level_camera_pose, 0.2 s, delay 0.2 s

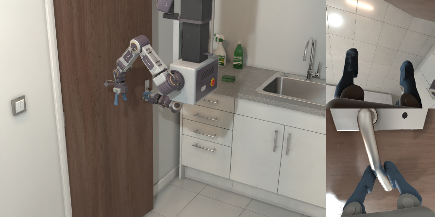R -113 1179 2937, -78 1 63, 16 97 18, 12. L -249 1081 2604, 0 100 0, 52 0 85, 72. Base. Camera 2184, 0 40 92, 100 0 0
R472795984422501563516597518012 L438770901500600500552500585072 B500500500

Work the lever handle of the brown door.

R477791979425500566501600501002
